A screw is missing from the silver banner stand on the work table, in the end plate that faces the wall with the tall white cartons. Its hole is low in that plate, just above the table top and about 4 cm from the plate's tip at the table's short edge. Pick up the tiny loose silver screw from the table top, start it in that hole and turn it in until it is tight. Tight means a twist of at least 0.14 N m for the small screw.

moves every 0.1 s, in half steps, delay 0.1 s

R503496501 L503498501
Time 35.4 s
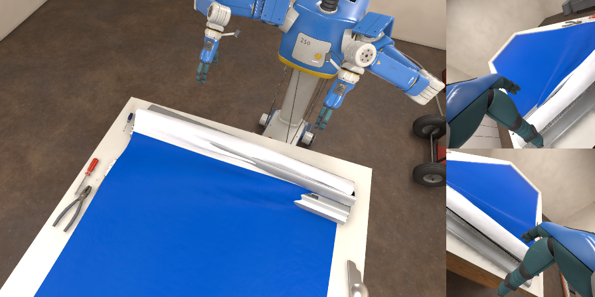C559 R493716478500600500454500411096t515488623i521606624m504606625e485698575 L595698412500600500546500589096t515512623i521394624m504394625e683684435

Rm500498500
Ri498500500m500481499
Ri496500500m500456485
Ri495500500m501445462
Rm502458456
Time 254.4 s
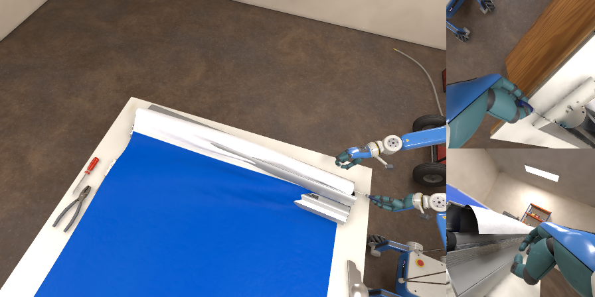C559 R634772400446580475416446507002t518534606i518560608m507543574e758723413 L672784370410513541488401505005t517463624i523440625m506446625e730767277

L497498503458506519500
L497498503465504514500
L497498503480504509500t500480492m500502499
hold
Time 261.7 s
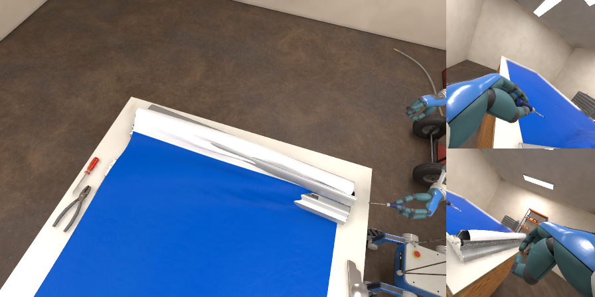C559 R694728435448581472416446500002t518534606i518560608m507543574e820682458 L661735345406534511515507599004t516461624i525440626m505444625e704677300

B523438541
Lt500488495 B523439542
B522443539
L501498489 B520449535
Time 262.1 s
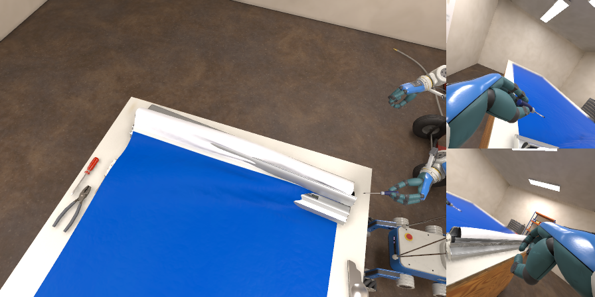C559 R681729450452580465416446490002t518534606i518560608m507543574e803682484 L659735357406534500503509600004t516461623i525440626m505445624e707677314

B516458528
B511470521
B506481513
B503492506
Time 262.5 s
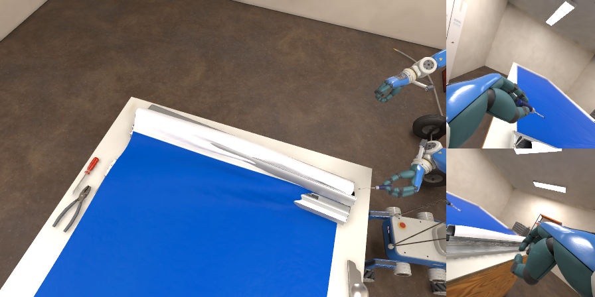C559 R670729457455580461417446484002t518534606i518560608m507543574e789681501 L656735362406534493495509600004t516461623i525440626m505445624e707677323

Lt499488496 B502494504
B503489508
B506480514
B509472520
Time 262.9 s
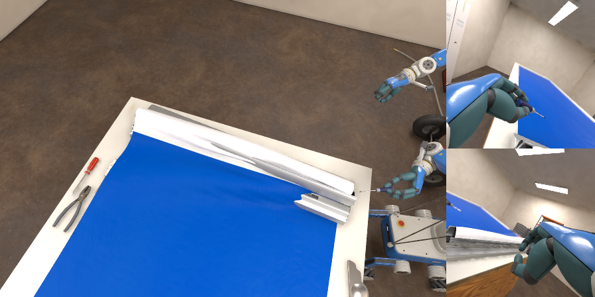C559 R669728454455581461418446482002t518534606i518560608m507543574e785681505 L656735359406534491493507599004t515461624i525440626m505445624e707677324

B511464525
B513457530
B515452534
B517448538
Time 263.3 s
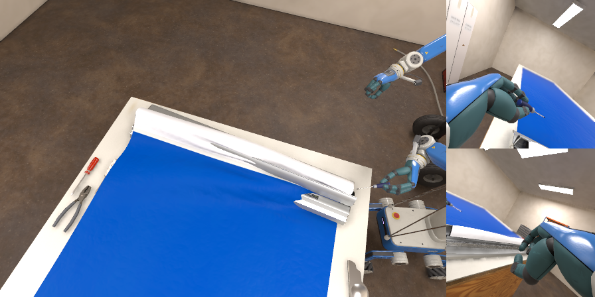C559 R659728460459581458419446476002t518534606i518560608m507543574e774682517 L654735365407534484486508599004t515461624i525440626m505445624e708677332

Lt498488495m501505498 B520443542
B522439545
B523435548
B523432550
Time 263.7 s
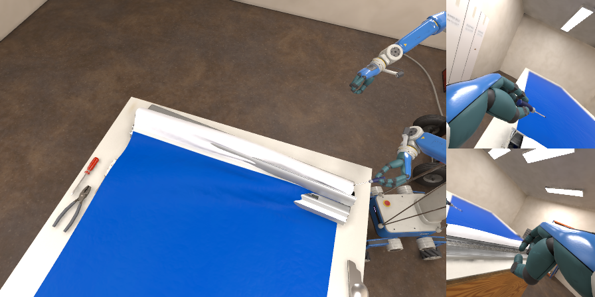C559 R644728465464581453423446466002t518534606i518560608m507543574e752681535 L651735370410534473474508596004t515461623i525440626m506444625e708677344

B524429551
B525428551
B525428552
B524430551
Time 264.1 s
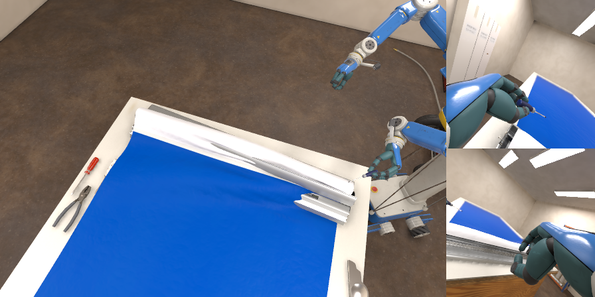C559 R625728470471580448429446456002t518534606i518560608m507543574e721681554 L645735376415534460460508591004t515461623i525440626m506444625e706677358

B524431551
B524432549
B522435547
B521439544
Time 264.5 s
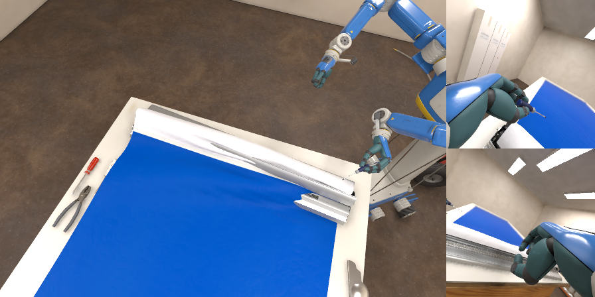C559 R606729471479580444436446446002t518534606i518560608m507543574e689681568 L639735381421534448447508585004t515461623i525440626m506444625e702677372

B519443542
B517449537
B515455533
B513461528
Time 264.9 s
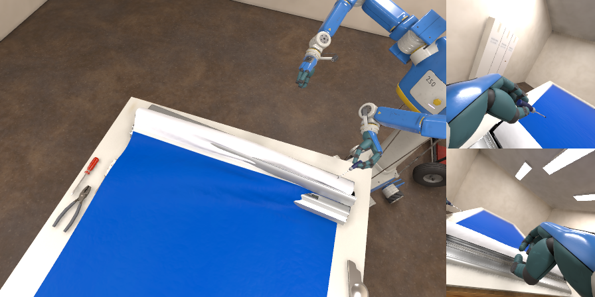C559 R590729470486580442442446439002t518534606i518560608m507543574e661681576 L634735385428534439438508578004t515461623i525440626m506444625e698677383

B510467524
B508474519
B506482513
B503490507
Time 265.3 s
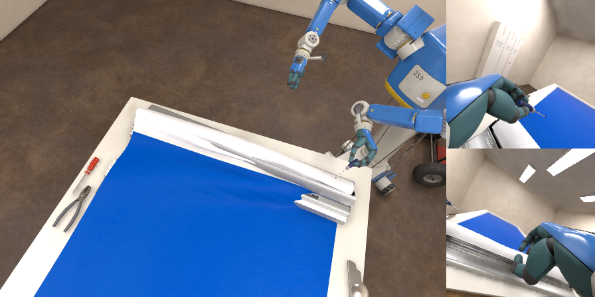C559 R582729468490580442446446435002t518534606i518560608m507543574e644681579 L631735386432534435433508574004t515461623i525440626m506444625e694677389

B501496503
B501497501
B502495501
B502491503
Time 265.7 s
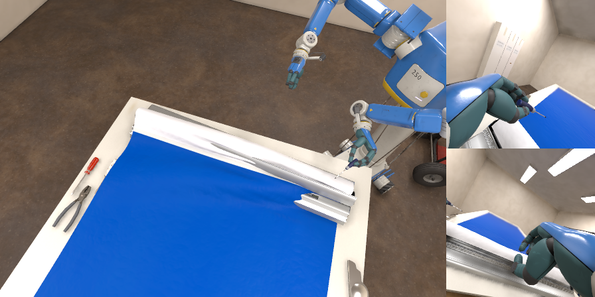C559 R581728468490581442447446434002t518534606i518560608m507543574e640681579 L631735386433534434432508573004t515461623i525440626m506444625e693677390

B503486504
Lt497488495 B504482505
B505479506
B506476507
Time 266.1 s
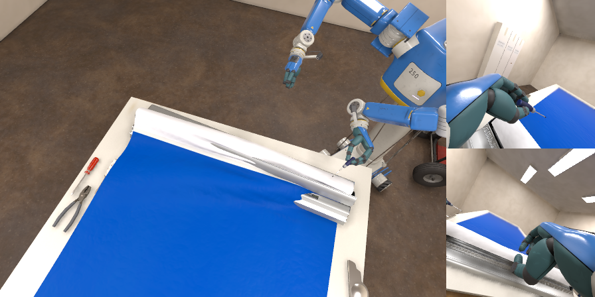C559 R578728469490581442448446434002t518534606i518560608m507543574e636681582 L628735388433534433432508572004t515461623i525440626m506444625e690677394

B507473508
B509469509
B509466510
B510463511
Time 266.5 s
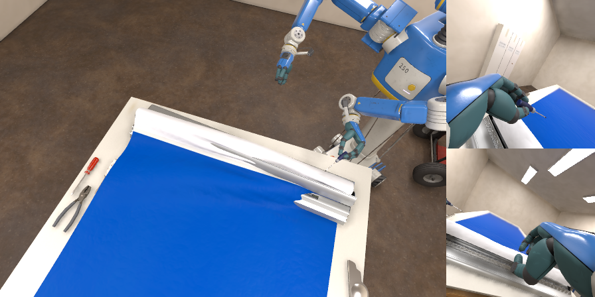C559 R569728474492581441450446433002t518534606i518560608m507543574e625681587 L621735394435534432430508571004t515461623i525440625m506444625e684677400

B511459512
B512456513
B512454514
B513450515
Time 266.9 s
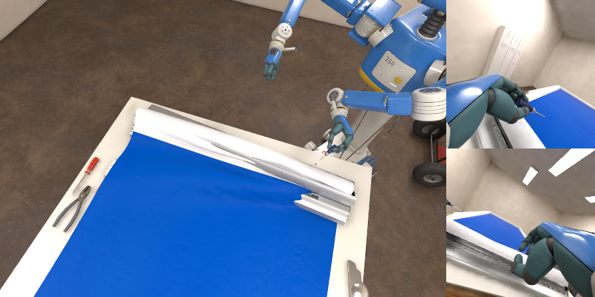C559 R556728480494581441452446431002t518534606i518560608m507543574e610681595 L612735402438534429427508568004t515461623i525440625m506444625e675677410

B514448516
B515445517
B516443517
B516440517
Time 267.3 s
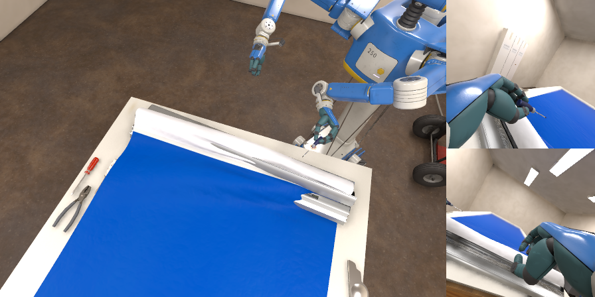C559 R541728486497581441455446429002t518534606i518560608m507543574e589681603 L600735411441534427424508565004t515461623i525440625m506444625e663677422

B517437518
B517436519
B519433520
B519431521
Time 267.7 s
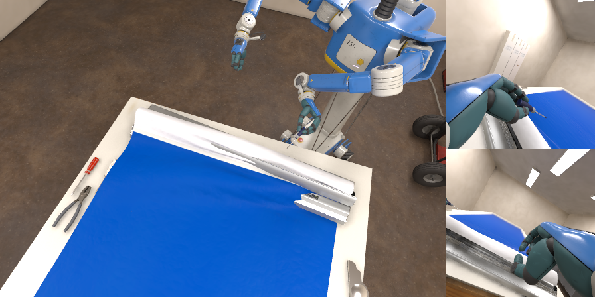C559 R522728494500581441459446427002t518534606i518560608m507543574e564681613 L585735422445534424421508561004t515461623i525440625m506444625e647677435

B519430521
B519430521
B520428522
B521426522
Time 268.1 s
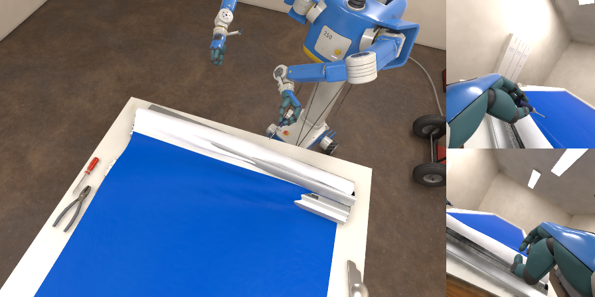C559 R499729500504581441464446424002t518534606i518560608m507543574e535681622 L567735432450534420417508556004t515461623i525440625m506444625e629677449

B521424523
B521424523
B521423523
B521423522
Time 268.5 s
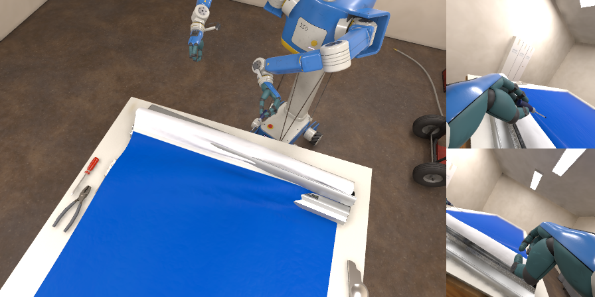C559 R476728506507581441469446422002t518534606i518560608m507543574e504681629 L547735442455534417414508550004t515461623i525440625m506444625e608677463

B521423523
Lt497489496 B522422524
B522422523
B522421523
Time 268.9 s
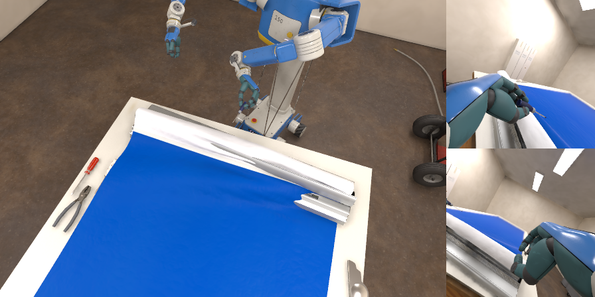C559 R451728510511581442474446420002t518534606i518560608m507543574e471681635 L526735452461534414411508544004t515461623i525440625m506444625e586677476

B521423523
B521423523
B521424523
B521424523
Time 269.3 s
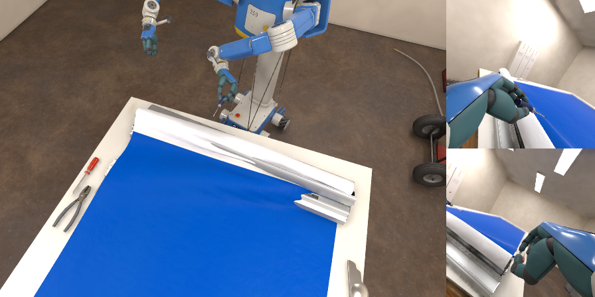C559 R425729513515580443479446419002t518534606i518560608m507543574e437681638 L505735459466534412408508538004t514461623i525440625m506444625e563677488

B521425523
B520427522
B520427521
B519429521
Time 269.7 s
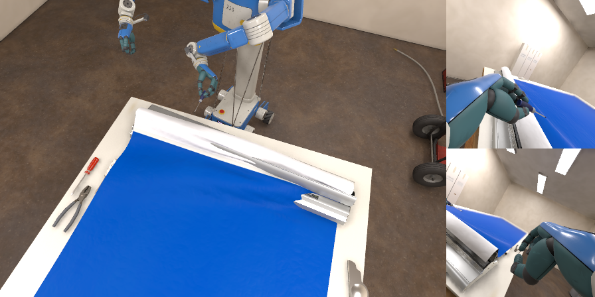C559 R401729513519581444485446417002t518534606i518560608m507543574e404681639 L484735465472534410406508532004t514461623i525440625m506444625e540677498

B519431521
B519433520
B518435519
B517437519
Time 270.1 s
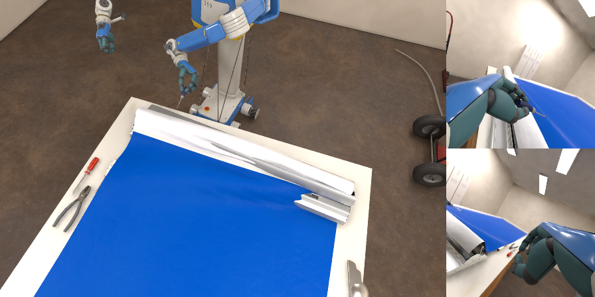C559 R379729513522580445489446417002t518534606i518560608m507543574e374681639 L464735469478534409404508527004t514461623i525440625m506444625e518677505

B516439518
B516440518
B515443517
B515445516
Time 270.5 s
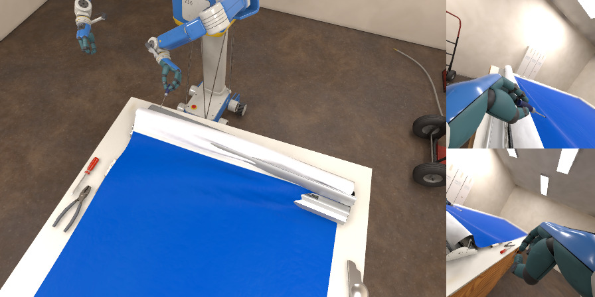C559 R359729511525580446494446416002t518534606i518560608m507543574e348681637 L447735472482534407403508521004t514461623i525440625m506444625e498677511

B514449515
B513452515
B512454514
B511458512
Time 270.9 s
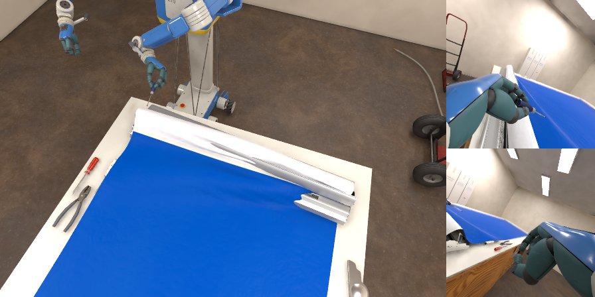C559 R342729509528580447497446416002t518534606i518560608m507543574e325681634 L431735474487534407402508517004t514461623i525440625m506444625e481677515

L507496502 B511460512
B510464511
B509466510
B508470509
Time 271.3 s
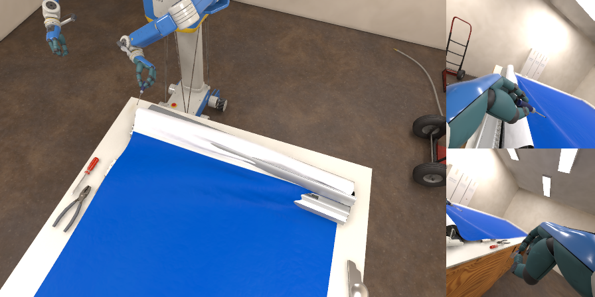C559 R330729506529580448500446416002t518534606i518560608m507543574e308681631 L420735475490534406401508514004t514461623i525440625m506444625e468677517

B507474508
B506477507
B505480506
B504484504
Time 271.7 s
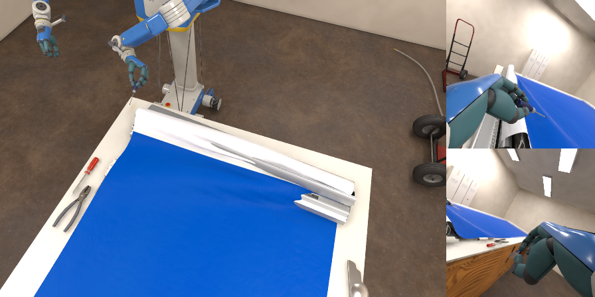C559 R322729505530580449502446416002t518534606i518560608m507543574e296681628 L413735475492534406401508512004t514461623i525440625m506444625e459677519

B503488503
B502492503
B501495502
hold
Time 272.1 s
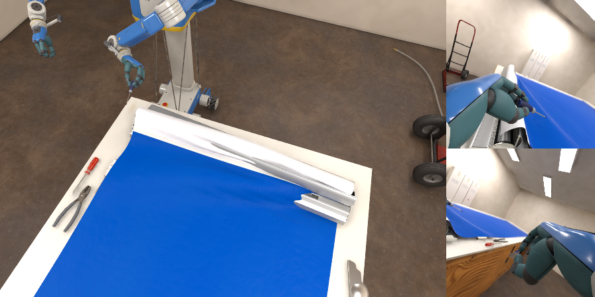C559 R318729504531580449503446416002t518534606i518560608m507543574e291681627 L409735475493534406401508511004t514461623i525440625m506444625e455677519

hold
hold
hold
hold
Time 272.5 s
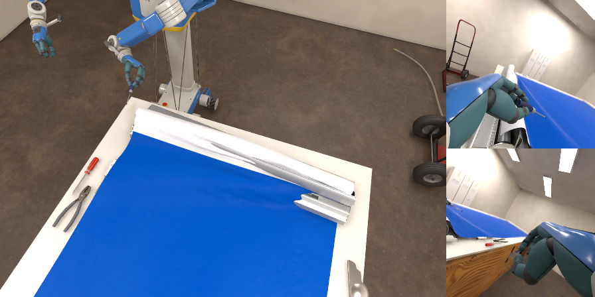C559 R319728504531581449503446416002t518534606i518560608m507543574e290681627 L410735475493534406401508511004t514461623i525440625m506444625e454677519

hold
L493506504
L486516507500502500500t497490497i498508498e473502507
L472536512500504500500t497491497m500505498e448502516
